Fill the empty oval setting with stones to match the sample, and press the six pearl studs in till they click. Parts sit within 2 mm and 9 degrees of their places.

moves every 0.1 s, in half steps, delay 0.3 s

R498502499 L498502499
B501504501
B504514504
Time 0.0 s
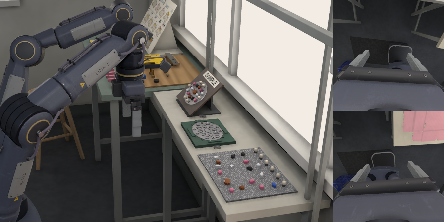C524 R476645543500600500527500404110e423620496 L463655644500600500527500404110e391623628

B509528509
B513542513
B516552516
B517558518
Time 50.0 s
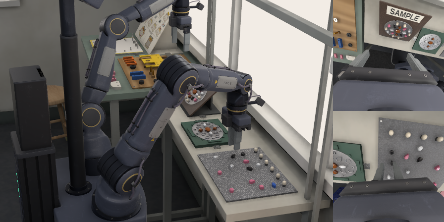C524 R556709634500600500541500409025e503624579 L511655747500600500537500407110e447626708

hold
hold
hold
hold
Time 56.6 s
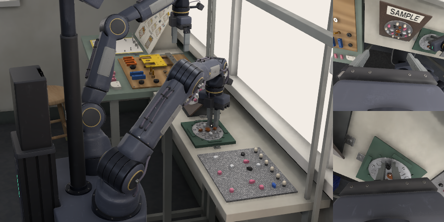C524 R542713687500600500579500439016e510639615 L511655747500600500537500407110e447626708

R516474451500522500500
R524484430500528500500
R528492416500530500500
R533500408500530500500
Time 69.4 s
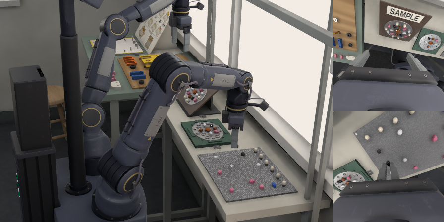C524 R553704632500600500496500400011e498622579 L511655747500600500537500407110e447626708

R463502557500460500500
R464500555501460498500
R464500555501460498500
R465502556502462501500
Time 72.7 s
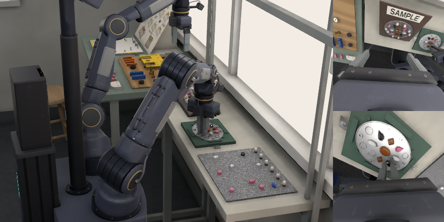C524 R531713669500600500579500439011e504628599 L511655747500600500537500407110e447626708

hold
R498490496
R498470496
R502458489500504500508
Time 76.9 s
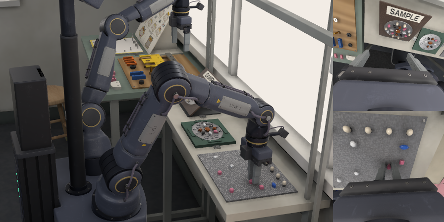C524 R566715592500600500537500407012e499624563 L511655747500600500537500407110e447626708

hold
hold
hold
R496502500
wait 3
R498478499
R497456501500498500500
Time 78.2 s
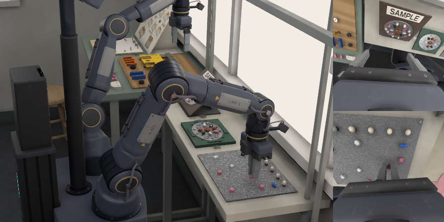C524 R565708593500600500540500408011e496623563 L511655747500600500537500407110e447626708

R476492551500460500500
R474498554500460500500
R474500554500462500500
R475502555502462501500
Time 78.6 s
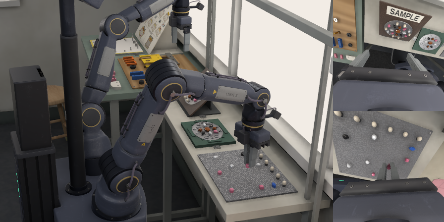C524 R563704600500600500559500419011e495622563 L511655747500600500537500407110e447626708

R475500555502460501500
R474500557501460498500
R474500554501462498500
R474502554500462500500
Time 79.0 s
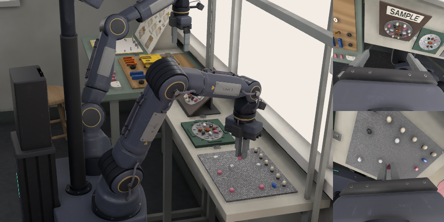C524 R558704612499600500580500439011e496622565 L511655747500600500537500407110e447626708

R476502554500462500500
R475500555500460500500
R474500554502460501500
R474500554502460501500
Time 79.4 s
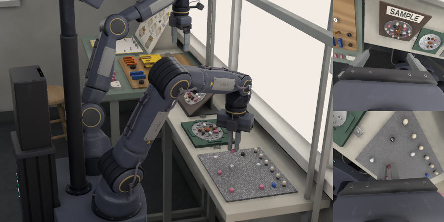C524 R552704623500600500593500464011e498622568 L511655747500600500537500407110e447626708

R475502555500462500500
R475502555500462500500
R474502554501462498500
R474500554501460498500
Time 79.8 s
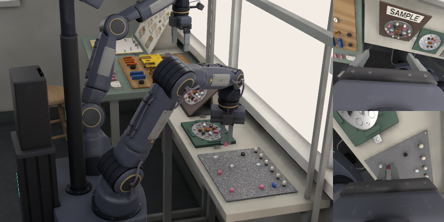C524 R548704635500600500600500493011e501623573 L511655747500600500537500407110e447626708

R474500554500460500500
R475500555502462501500
R475502555502462501500
R475500552500462500500
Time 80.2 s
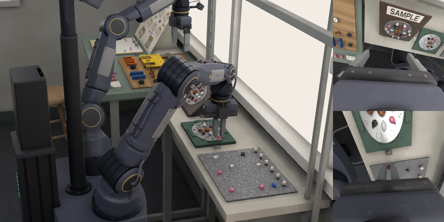C524 R542704647500600500598500521011e504625579 L511655747500600500537500407110e447626708

R475502552500462500500
R474500554501460498500
R475502555501460498500
R475500555500460500500
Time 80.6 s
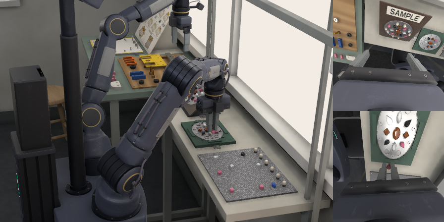C524 R538704659500600500588500547011e507627586 L511655747500600500537500407110e447626708

R475502555500460500500
R475502552500462500500
R478506547503462499500
R478512543502462501500
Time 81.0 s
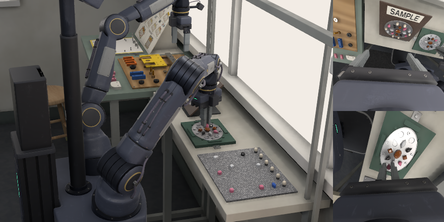C524 R533704671500600500570500571011e509630595 L511655747500600500537500407110e447626708

R483520532500468500500
R487526525500476500500
R493526512501486498500
R496524502e519520512
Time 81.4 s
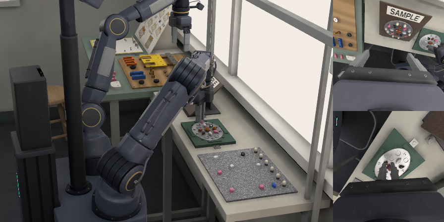C524 R528707682500600500546501589011e511635605 L511655747500600500537500407110e447626708

R499516497e517516506
Re510512506
hold
R498500496
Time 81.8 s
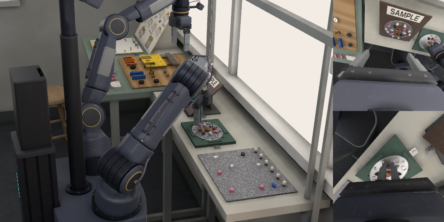C524 R527711683500600500540500591011e513637607 L511655747500600500537500407110e447625708

hold
R498504499500502500500
R497506501
R497510501500502500500
R497510498
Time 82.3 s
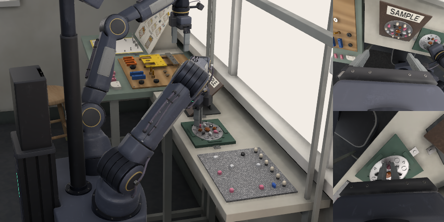C524 R527711683500600500541500591011e513637607 L511655747500600500537500407110e447626708

R498508496
hold
hold
hold
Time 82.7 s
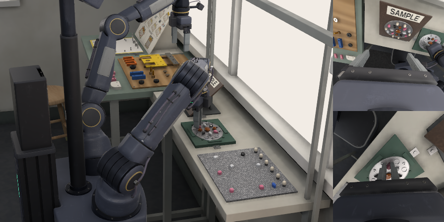C524 R527713684500600500542500591011e513637607 L511655747500600500537500407110e447626708

hold
hold
R498502496
hold
hold
R498502496499500502510
R498502496499500502505
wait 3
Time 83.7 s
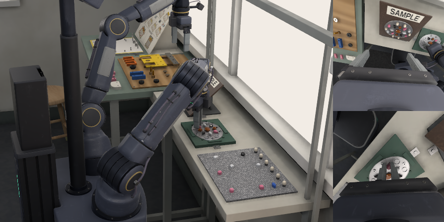C524 R527713683500600500542500591011e513637607 L511655747500600500537500407110e447626708

hold
R499488497
R499468497
R500458488503506499510
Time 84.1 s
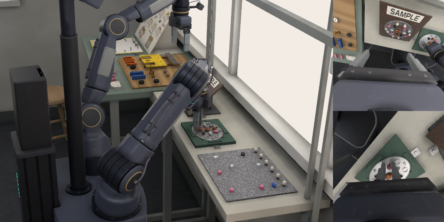C524 R527713683500600499542501591016e513638607 L511655747500600500537500407110e447626708

R505464470501514498500
R510472445500524500500
R513484426500530500500
R515492408500534500500
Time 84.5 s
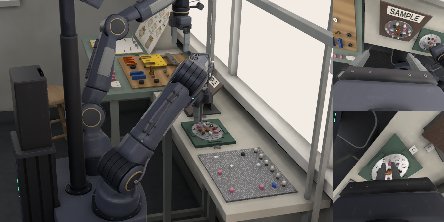C524 R527707682500600500545500590016e512636606 L511655747500600500537500407110e447626708

R517498400500536500500
R520502392499536502500
R520504392500534500500
R517504393500534500500
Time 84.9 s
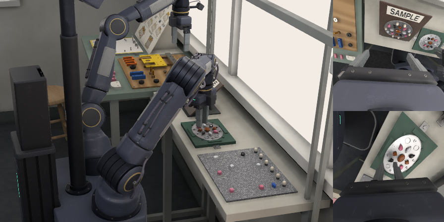C524 R531704663500600500566500575026e508628588 L511655747500600500537500407110e447626708

R519502394500534500500
R520504392499536502500
R519504394499536502500
R519504394498536499500
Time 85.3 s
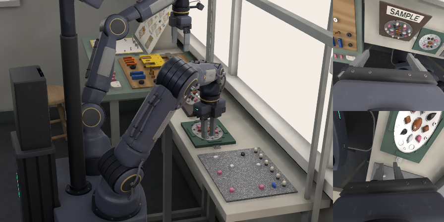C524 R535705644500600501581500559026e503624576 L511655747500600500537500407110e447626708

R517504393498534499500
R518504391500534500500
R520504392500534500500
R520504392500536500500
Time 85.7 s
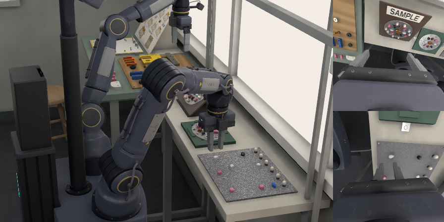C524 R539705622500600500593500536026e493621563 L511655747500600500537500407110e447626708

R517504396497536501500
R517504400497534501500
R516510406498534499500
R512516423500532500500
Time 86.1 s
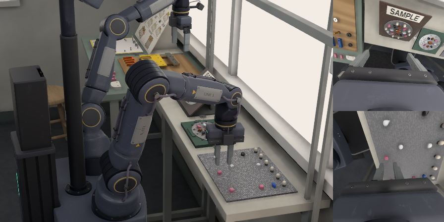C524 R543706599500600501599500512026e483620555 L511655747500600500537500407110e447626708

R510522442500526500500
R506518464498518499500
R501510484
hold
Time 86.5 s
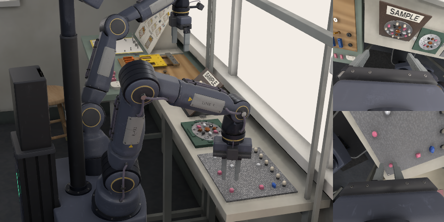C524 R547709580500600501599501486026e478620552 L511655747500600500537500407110e447626708

R498500499
hold
R498508499
R499520502
R499526502
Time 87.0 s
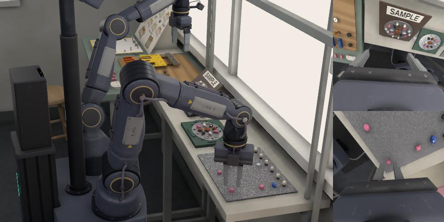C524 R548710578500600500598500482026e478620552 L511655747500600500537500407110e447626708

R497524501
R498516499
R498508499
hold
